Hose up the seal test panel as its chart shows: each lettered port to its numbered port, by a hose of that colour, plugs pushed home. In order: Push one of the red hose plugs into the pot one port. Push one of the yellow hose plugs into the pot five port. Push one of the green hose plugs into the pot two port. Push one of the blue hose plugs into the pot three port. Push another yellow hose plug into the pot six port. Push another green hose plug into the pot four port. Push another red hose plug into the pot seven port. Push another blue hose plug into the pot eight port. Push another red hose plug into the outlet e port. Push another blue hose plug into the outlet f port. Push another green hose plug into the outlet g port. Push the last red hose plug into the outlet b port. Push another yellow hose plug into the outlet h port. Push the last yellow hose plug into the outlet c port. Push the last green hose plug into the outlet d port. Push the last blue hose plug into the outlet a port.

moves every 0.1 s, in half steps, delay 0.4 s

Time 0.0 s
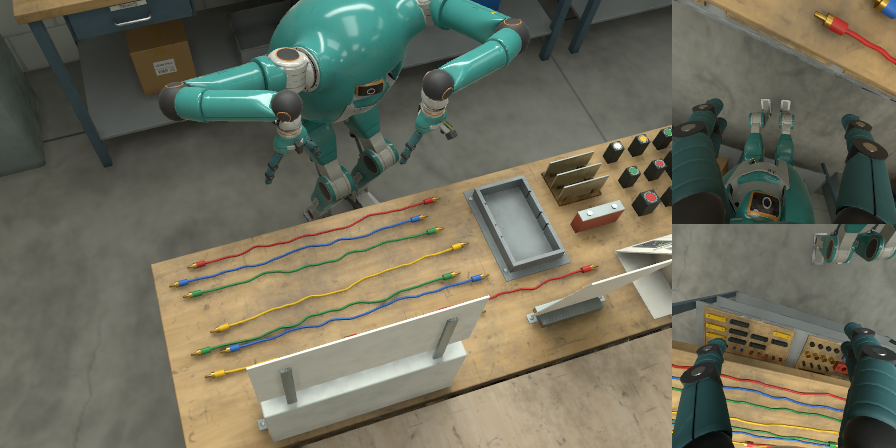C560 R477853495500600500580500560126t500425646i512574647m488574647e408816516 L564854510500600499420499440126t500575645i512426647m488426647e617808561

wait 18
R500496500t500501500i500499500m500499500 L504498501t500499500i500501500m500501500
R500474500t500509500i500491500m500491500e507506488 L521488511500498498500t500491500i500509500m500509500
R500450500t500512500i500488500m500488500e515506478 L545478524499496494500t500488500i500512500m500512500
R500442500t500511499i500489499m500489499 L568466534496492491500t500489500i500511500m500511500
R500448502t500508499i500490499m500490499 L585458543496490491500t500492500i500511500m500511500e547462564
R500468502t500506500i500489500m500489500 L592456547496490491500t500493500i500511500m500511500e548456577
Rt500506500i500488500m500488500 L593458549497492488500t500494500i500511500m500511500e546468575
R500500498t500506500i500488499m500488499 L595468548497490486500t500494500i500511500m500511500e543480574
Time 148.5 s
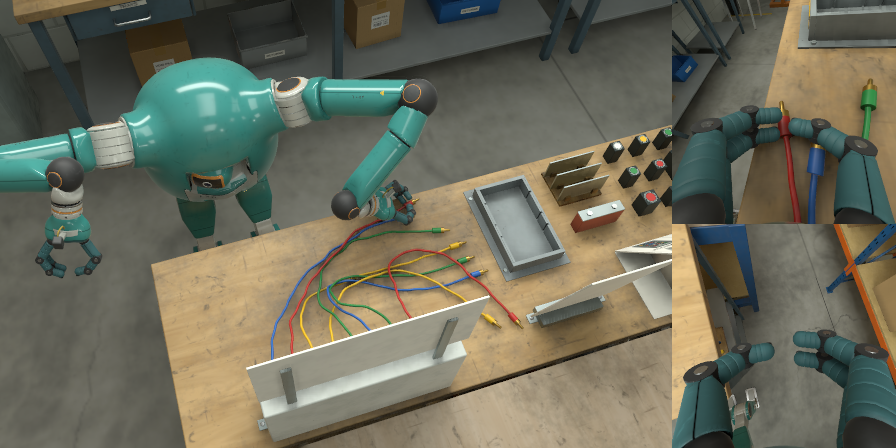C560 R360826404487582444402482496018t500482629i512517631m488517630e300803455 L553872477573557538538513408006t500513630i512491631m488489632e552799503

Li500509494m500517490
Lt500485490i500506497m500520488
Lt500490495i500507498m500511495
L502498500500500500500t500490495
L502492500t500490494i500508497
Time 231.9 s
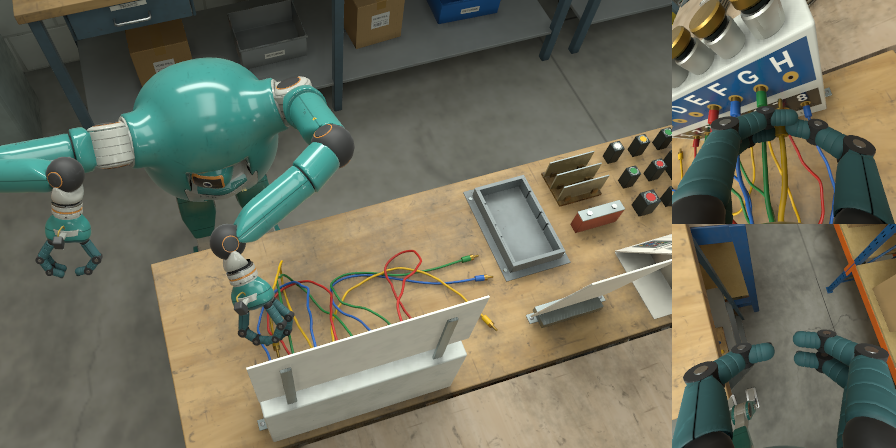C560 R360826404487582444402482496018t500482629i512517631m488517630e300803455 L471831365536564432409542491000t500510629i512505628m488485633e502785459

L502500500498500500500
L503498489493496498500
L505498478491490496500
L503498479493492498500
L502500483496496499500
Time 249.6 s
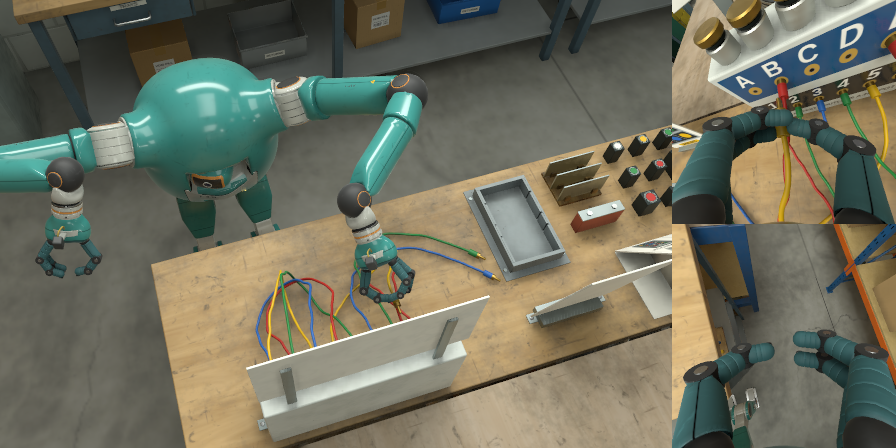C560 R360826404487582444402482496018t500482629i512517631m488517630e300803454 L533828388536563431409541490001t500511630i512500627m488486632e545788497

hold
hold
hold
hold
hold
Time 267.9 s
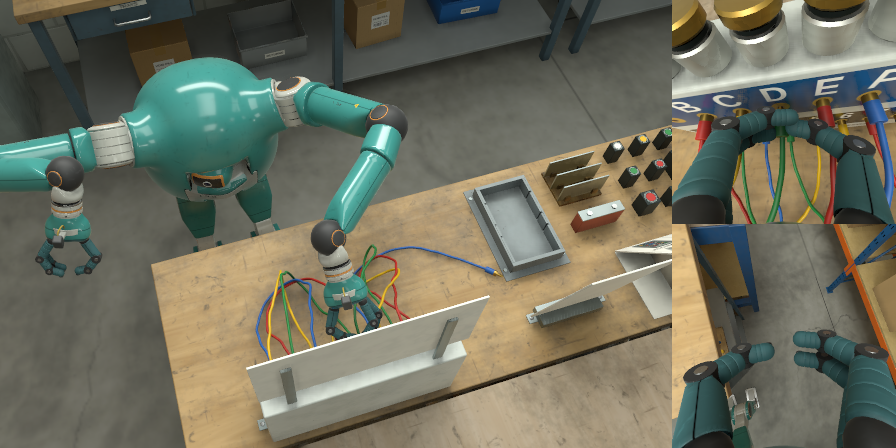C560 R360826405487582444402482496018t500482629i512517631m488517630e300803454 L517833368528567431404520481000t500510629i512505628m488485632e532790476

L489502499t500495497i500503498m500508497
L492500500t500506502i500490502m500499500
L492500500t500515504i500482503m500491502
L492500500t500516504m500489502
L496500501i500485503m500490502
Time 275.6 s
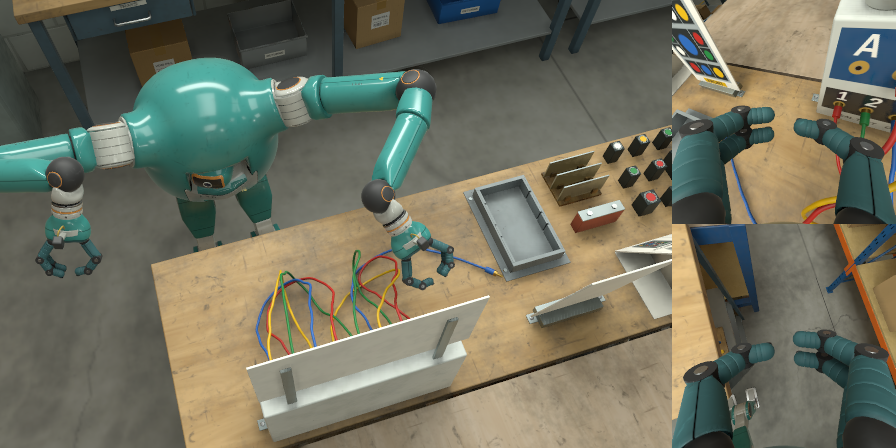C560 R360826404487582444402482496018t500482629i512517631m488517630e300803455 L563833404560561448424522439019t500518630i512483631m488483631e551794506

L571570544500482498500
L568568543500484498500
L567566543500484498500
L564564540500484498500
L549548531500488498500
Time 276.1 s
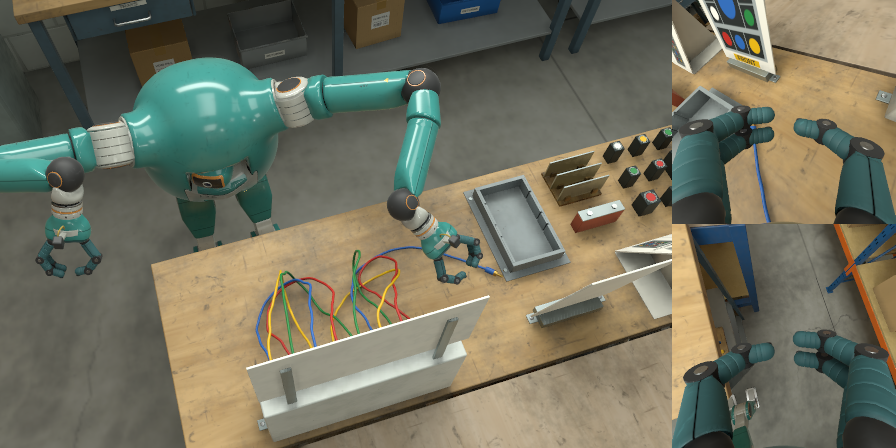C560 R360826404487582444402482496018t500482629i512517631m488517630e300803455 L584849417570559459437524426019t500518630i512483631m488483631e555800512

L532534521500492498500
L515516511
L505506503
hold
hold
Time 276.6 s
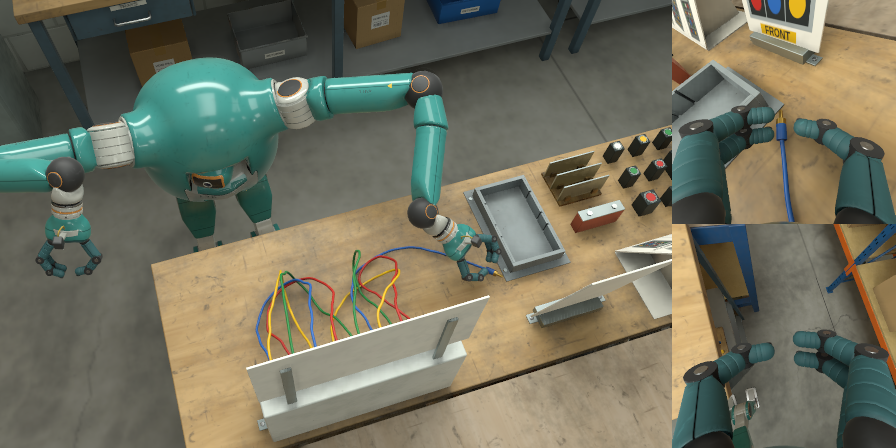C560 R361826404487582444402482496018t500482629i512517631m488517630e300803455 L600865427576557469448525418019t500518630i512483631m488483631e557806515

L500510502500494500500t500502500i500498500m500498500
L502520501500488500500e496498476
L502526501500488500500e495498472
L502522501500490500500
L500522502
L500522502
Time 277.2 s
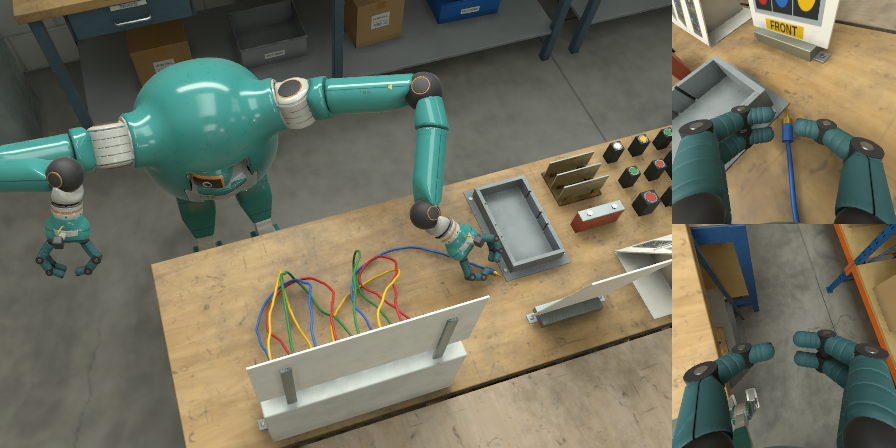C560 R360826404487582444402482496018t500482629i512517631m488517630e300803455 L601867428577557471450525417019t500519630i512482631m488482631e557806515

L500514500
hold
hold
L500504500t500494500i500505500m500505500
L500500500
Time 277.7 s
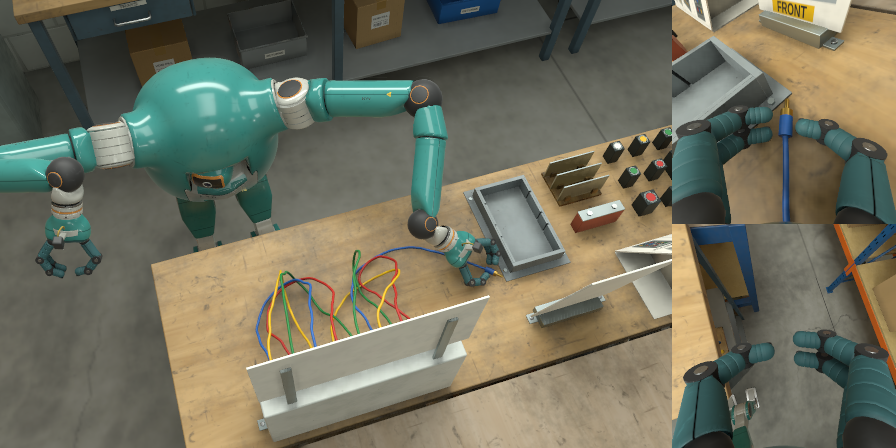C560 R360826404487582444402482496018t500482629i512517631m488517630e300803455 L602873428578557476456525414022t500520630i512481631m488481631e557807510

Li500505500m500505500
Lt500497500i500506500m500505500
Lt500498500i500505500m500505500
Lt500502500i500506500m500501500
Li500506500
Li500506499
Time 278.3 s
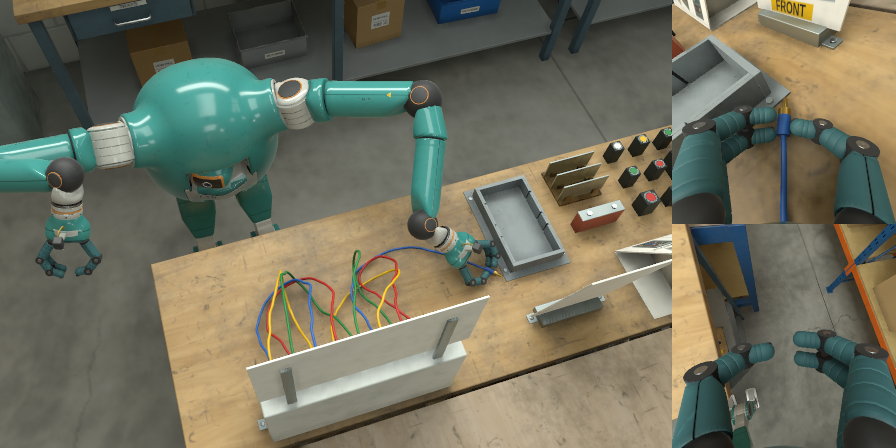C560 R360826404487582444402482496018t500482629i512517631m488517630e300803455 L602873428578557476456524414012t500514629i512485631m488485631e557807510

Lt500496498i500502498m500504498
Lt500490495i500504496m500508496
Lt500485492i500508494m500513494
Lt500489494i500505496m500510495
L500500500t500492496i500501500m500510496
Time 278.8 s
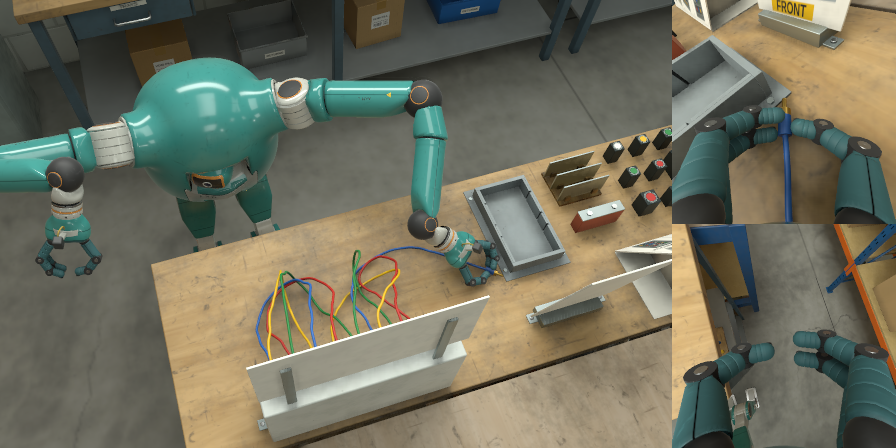C560 R360826404487582444402482496018t500482629i512517631m488517630e300803455 L602873428578557476456525414008t500516630i512494631m488486631e557807510

hold
L500496500
L500492500t500491495i500501500m500512495
L500474500
L500454498498502500500
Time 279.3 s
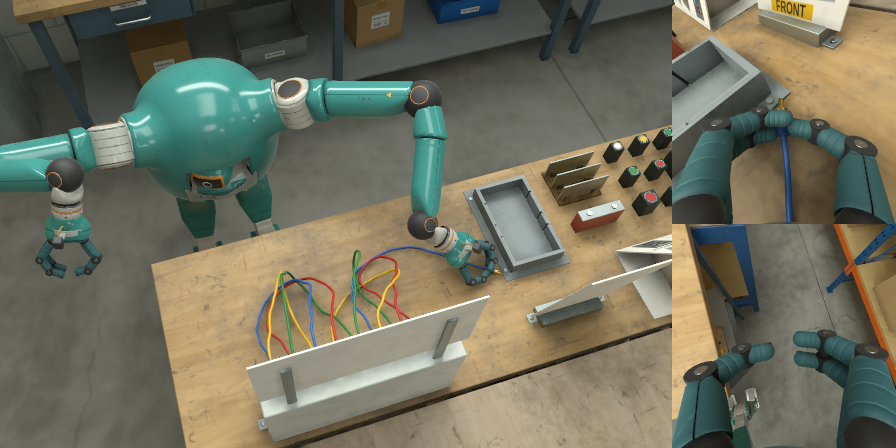C560 R360826404487582444402482496018t500482629i512517631m488517630e300803455 L602873428578557476456525414002t500512629i512500626m488487631e557807509

L500432492497510503500
L499418486496518507500
L498406482494524510500
L497400480494528510500
L492402475494530510500
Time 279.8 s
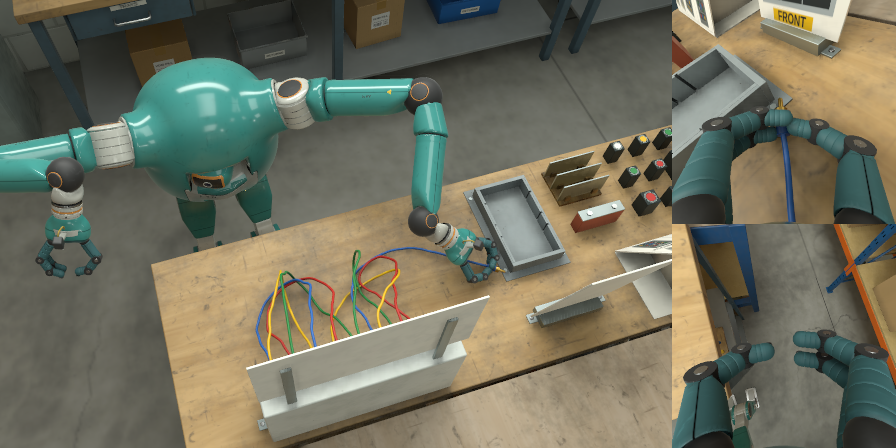C560 R360826404487582444402482496018t500482629i512517631m488517630e300803455 L602868428578557475455524414001t500512630i512500627m488487632e557806512

L484408471495532512500
L478422469493532512500
L471438468493532512500
L465450468492534510500e497488503
L459458467493534512500
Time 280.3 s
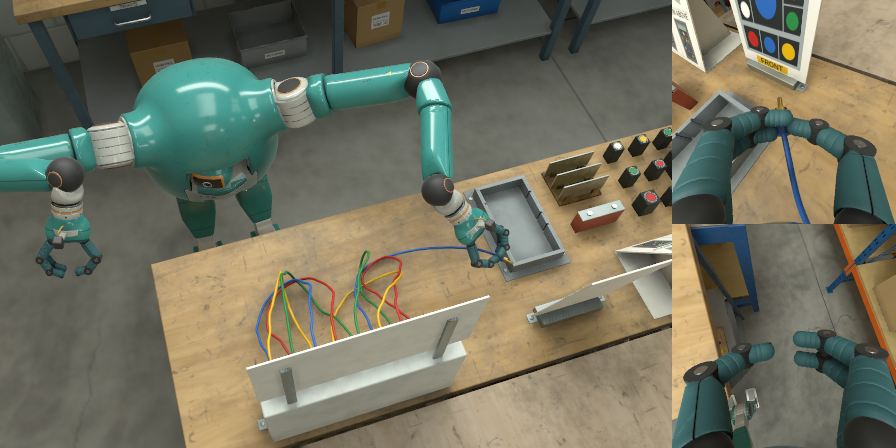C560 R360826404487582444402482496018t500482629i512517631m488517630e300803455 L600843423566561457436516425001t500512630i512500627m488487632e557803522

L449466463493532512500
L441476461493532512500
L428488458495532512500
L415498457494530510500
L407506457494528510500
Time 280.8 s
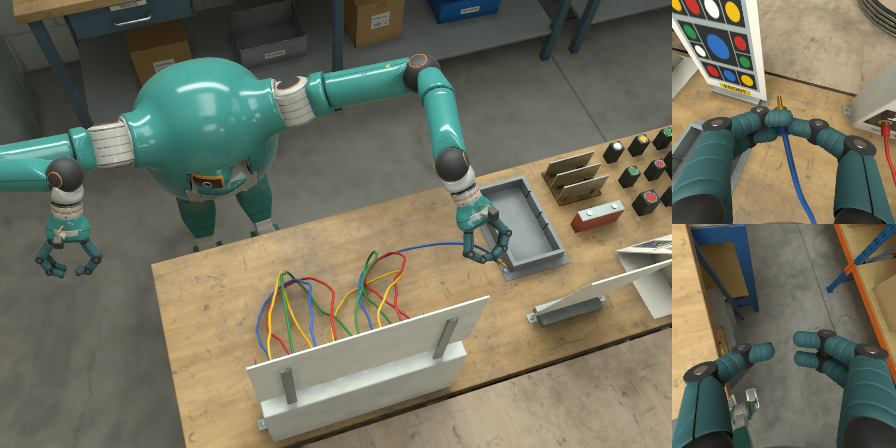C560 R360826404487582444402482496018t500482629i512517631m488517630e300802455 L592827414543564436415504447001t500512630i512500627m488487632e556801524

L407512459494526510500e495492481
L414516460494524510500
L426518461496520509500
L445524460498514507500
L459528461499506502500
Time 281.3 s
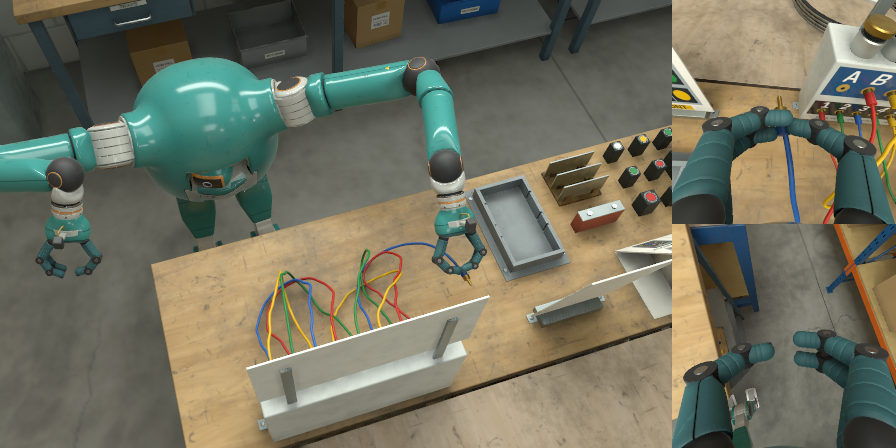C560 R360826404487582444402482496018t500482629i512517631m488517630e300803455 L571824402517563424404493473001t500512630i512500627m488487632e556800520

L472530462
L477528465
L486518479
L496508493
L500500500
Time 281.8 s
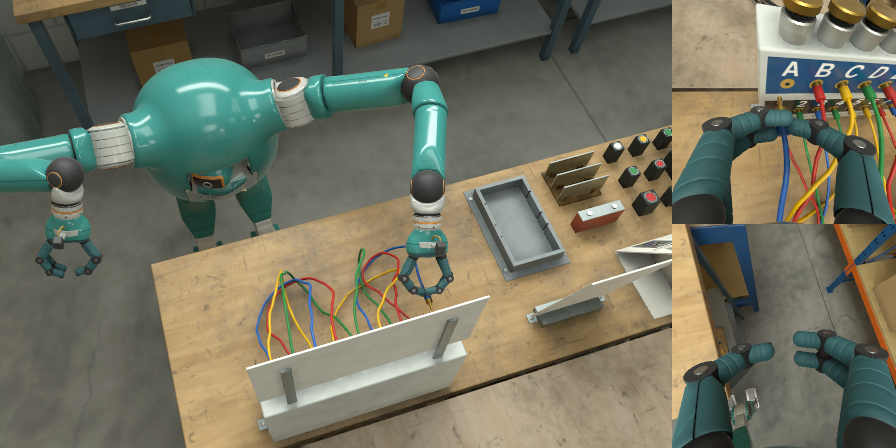C560 R360826404487582444402482496018t500482629i512517631m488517630e300803455 L553830391501561421402486488001t500512630i512500627m488487632e554798512

hold
hold
L505498488504498501500
L510498481507496502500
L507500480
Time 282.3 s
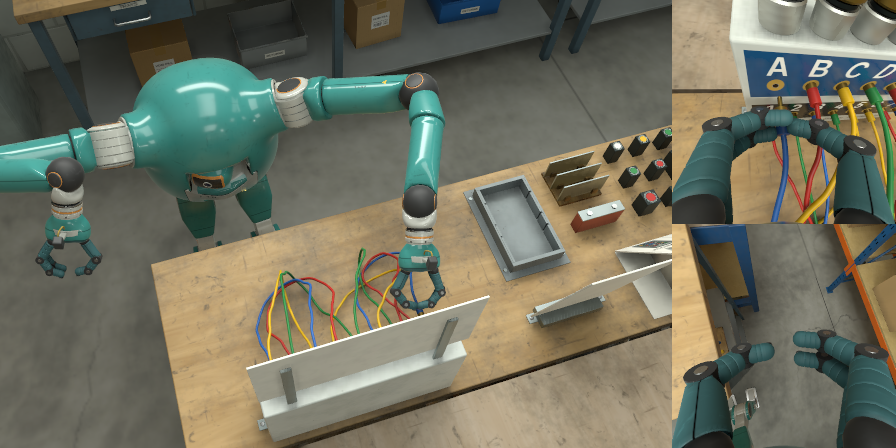C560 R361826404487582444402482496018t500482629i512517631m488517630e300803455 L549834386501561421402486488001t500512630i512500627m488487632e553798507

L506500484502498500500
L505500486
L505500486
hold
Lt500490493i500502499m500514492
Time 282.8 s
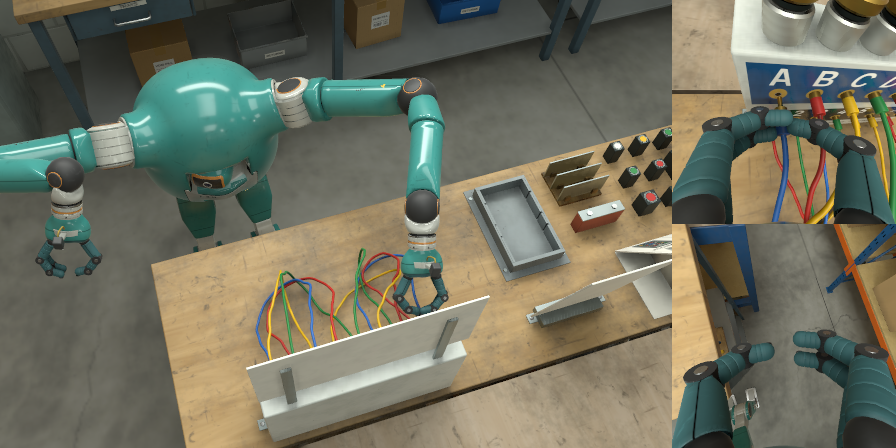C560 R360826404487582444402482496018t500482629i512517631m488517630e300803455 L551834383502563423402486486001t500512630i512500627m488487632e552798503

L501498496t500488492i500503498m500516491
Lt500487491i500504498m500517491
Lt500484489i500506497m500519489
L503498489t500483487i500507496m500520487e494492491
L503498481i500506496
L504498476t500482487i500506496m500522487
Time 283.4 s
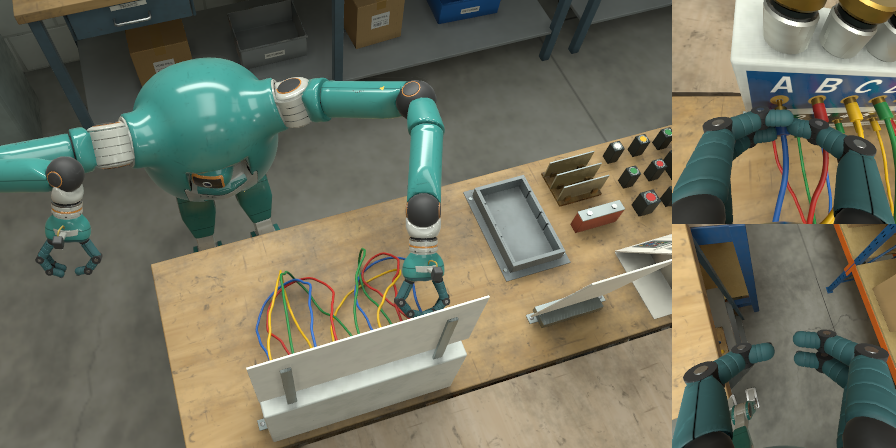C560 R360826404487582444402482496018t500482629i512517631m488517630e300803455 L551834381502564423402486485001t500511630i512501626m488487632e551798501

L503500479i500506496
L504498476
L504496474
L504496476
L505496478m500520490
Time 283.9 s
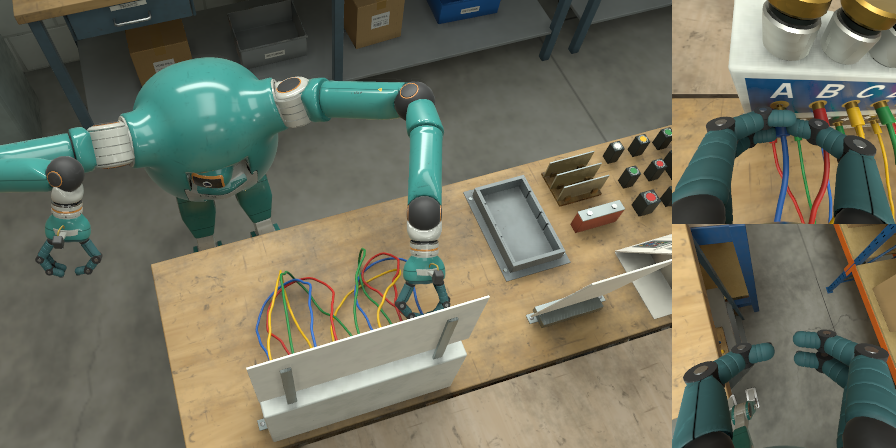C560 R360826405487582444402482496018t500482629i512517631m488517630e300803455 L552834379502564423402486485000t500511629i512503626m488486631e550797498

L505496480
L504496484
L504496484
hold
hold
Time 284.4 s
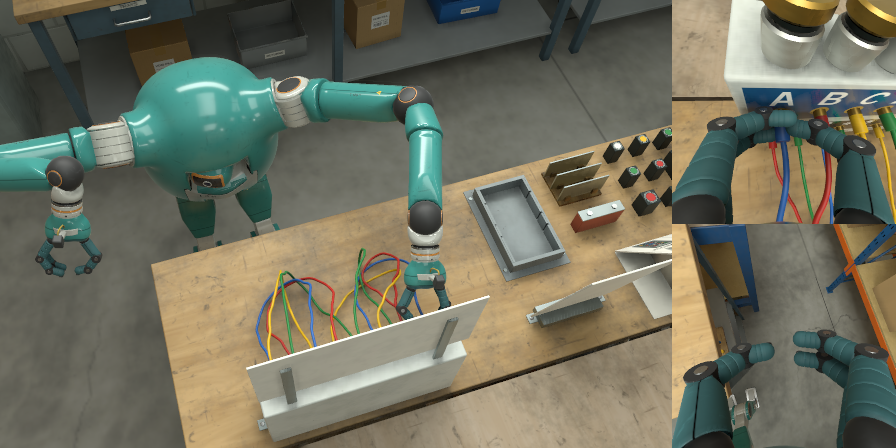C560 R360826405487582444402482496018t500482629i512517631m488517630e300803455 L552835377502564424402486485000t500510628i512503626m488487631e549797496

L502498491t500491494i500503498m500511495
L501500496t500500501i500501500m500501500
L500500498t500502500i500498500m500499500
L498500500t500503500i500497500m500498500
Lt500504500i500496500m500497500
L499500502t500507500i500488501m500494499
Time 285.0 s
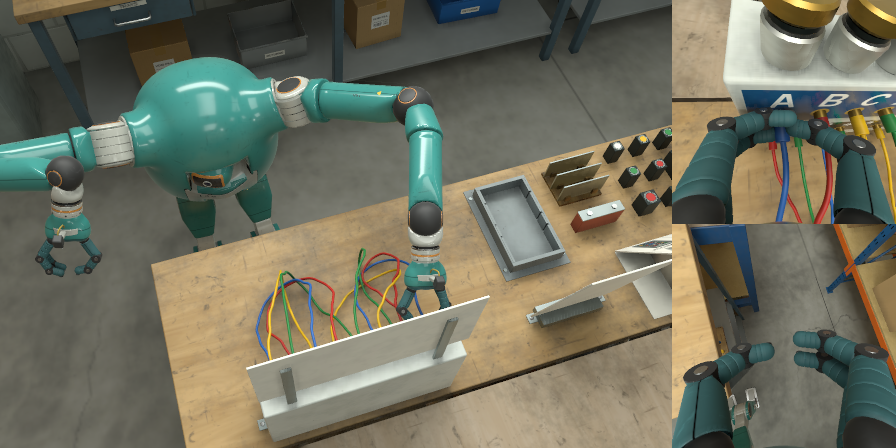C560 R360826405487582444402482496018t500482629i512517631m488517630e300803455 L552835377502564423402486485000t500510628i512503626m488487631e549798496

L494492518t500504500i500484503m500494499
L489482540t500503501i500486504m500497500
L491462554504496499500i500491503m500502500
L492446560509490496500m500504500
L490442575513486495500
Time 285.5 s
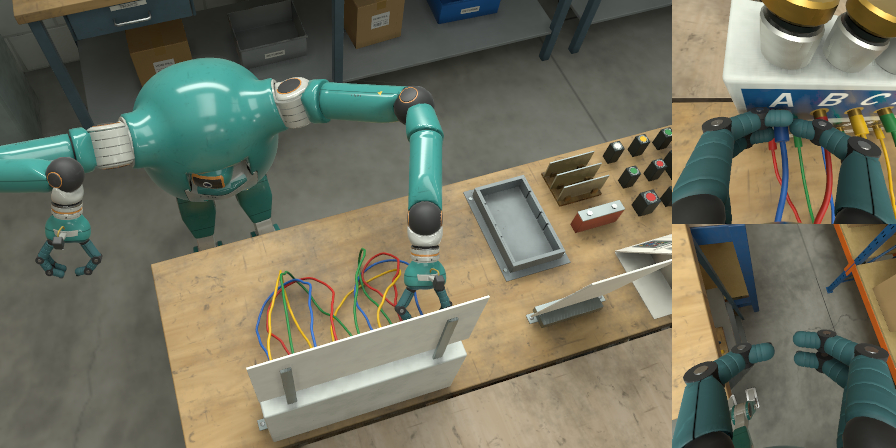C560 R360826404487582444402482496018t500482629i512517631m488517630e300803455 L552835377502564423402486485008t500515629i512498626m488482631e550798497

L486452590515484494500
L482470601515484492500
L477484607516484492500
L475492607516482492500e512516548
L475492607516482492500e510520541
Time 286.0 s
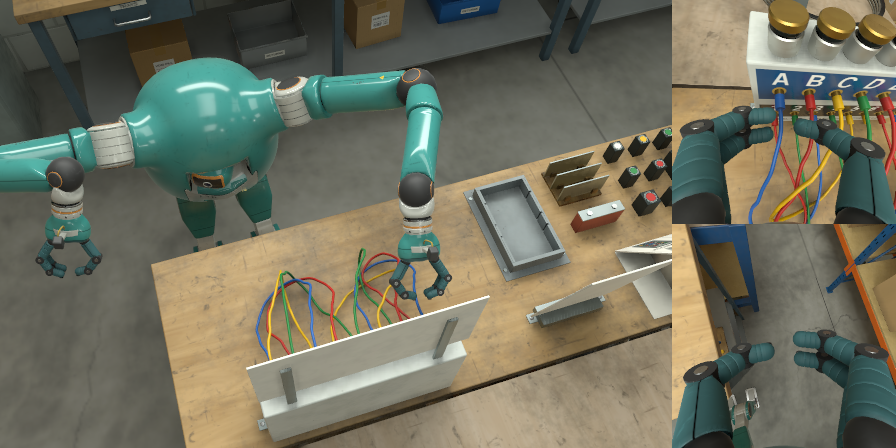C560 R360826404487582444402482496018t500482629i512517631m488517630e300803455 L550824391509567427403489479018t500518630i512484630m488482631e551794508

L477494607517482494500e507516537
L477494607517484494500e504514532
L476494609518482491500
L475494607518482491500
L476492603517484494500
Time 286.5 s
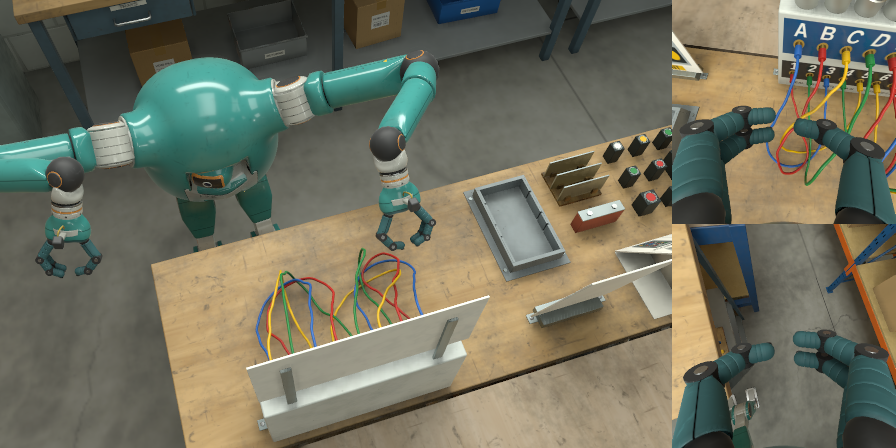C560 R360826404487582444402482496018t500482629i512517631m488517630e300803455 L544819420525575438407500463018t500518630i512484630m488483631e554796523

L479496596517484494500
L484496574513488495500
L487498549510492498500
L493500522
L500500506
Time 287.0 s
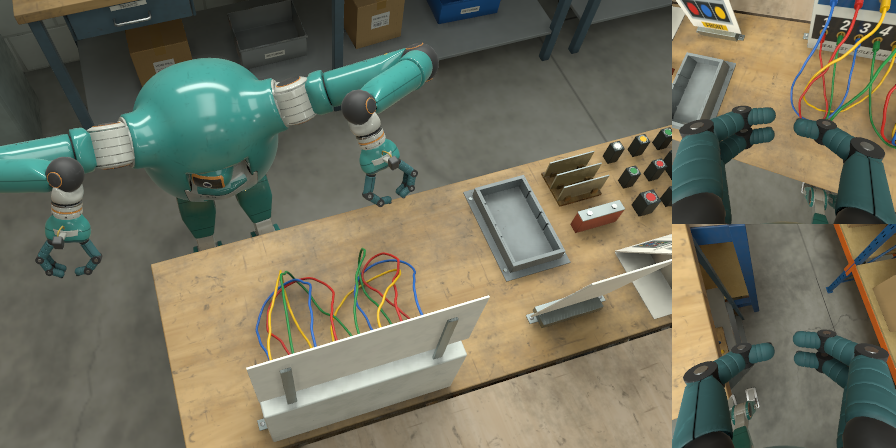C560 R360826404487582444402482496018t500482629i512517631m488517630e300803455 L538817449539580454415512449018t500518630i512484630m488483631e555799532

L500500500
hold
hold
hold
hold
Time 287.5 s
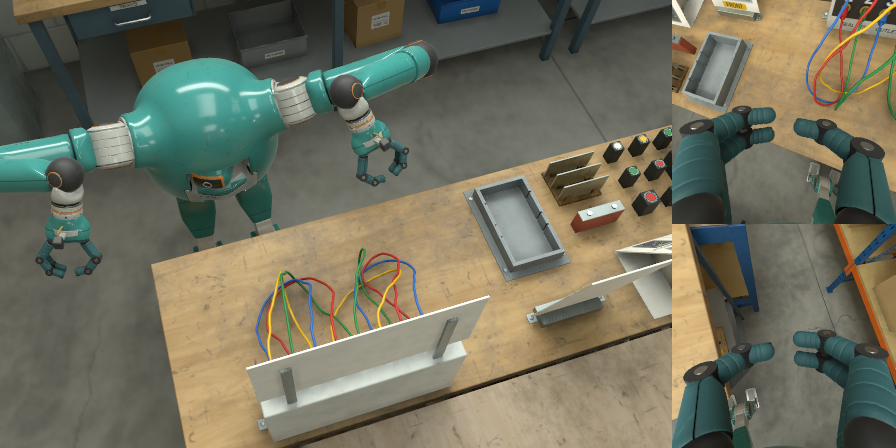C560 R360826404487582444402482496018t500482629i512517631m488517630e300803455 L536816460544582462419518445018t500518630i512484630m488483631e555799534

hold
hold
hold
hold
hold
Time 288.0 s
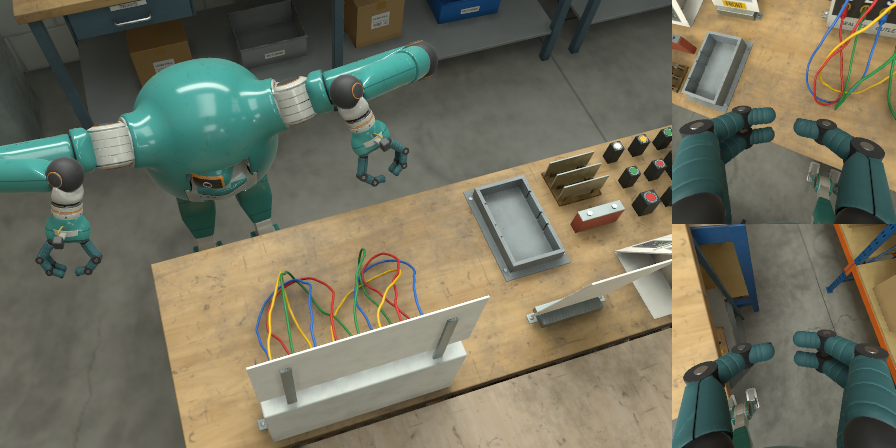C560 R360826404487582444402482496018t500482629i512517631m488517630e300803454 L536817460543582462418518445018t500518630i512484630m488483631e555799534

hold
hold
hold
hold
hold
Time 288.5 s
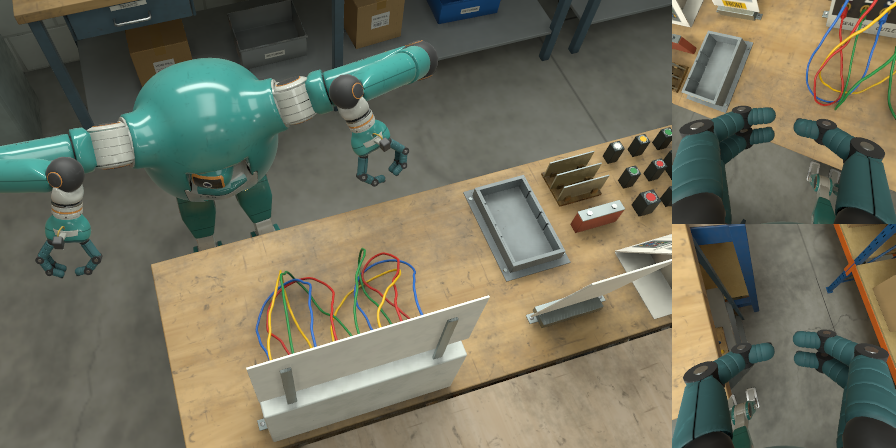C560 R360826404487582444402482496018t500482629i512517631m488517630e300803454 L536817460543582462418518445018t500518630i512484630m488483631e555799534

done
